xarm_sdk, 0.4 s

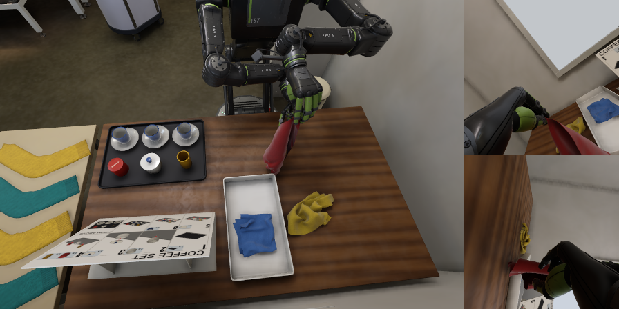R 504 33 115, 69 -55 -47, 70 67 24, 11, tips 15 28 124, 15 64 125, 6 43 74, -10 40 66, -21 39 59. L 601 4 307, 55 7 -83, -83 -10 -55, 0, tips 13 -44 125, 22 -51 126, 5 -51 127, -13 -47 122, -27 -49 110. Base. Camera 943 -223 802, -44 5 -90, 9 100 1
right.set_servo_cartesian([504.3, 33.0, 115.5, 152.9, 58.0, 110.2])
right.set_gripper_position(96)
right.move_thumb(14.9, 28.1, 124.3)
right.move_index(15.3, 64.4, 124.9)
right.move_middle(6.2, 43.4, 73.9)
right.move_ring(-9.7, 40.2, 65.9)
right.move_little(-21.4, 39.0, 59.3)
left.set_servo_cartesian([600.6, 3.7, 306.6, -146.3, 0.3, -83.1])
left.set_gripper_position(0)
left.move_thumb(13.1, -44.0, 125.2)
left.move_index(22.5, -50.8, 125.9)
left.move_middle(4.6, -51.1, 126.9)
left.move_ring(-12.9, -46.8, 121.9)
left.move_little(-27.2, -49.1, 109.5)
base.move(0.0, 0.0, 0.0)

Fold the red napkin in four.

right.move_thumb(14.6, 28.5, 124.0)
right.move_index(15.0, 64.9, 125.0)
right.move_middle(6.1, 43.3, 73.9)
right.move_ring(-9.7, 40.2, 66.1)
right.move_little(-21.0, 39.1, 59.7)
left.set_gripper_position(3)
left.move_thumb(17.8, -67.9, 115.2)
left.move_index(19.5, -35.9, 119.5)
left.move_middle(4.9, -42.1, 122.4)
left.move_ring(-12.9, -46.7, 121.9)
left.move_little(-27.1, -49.1, 109.5)
base.move(0.1, -0.2, 0.0)
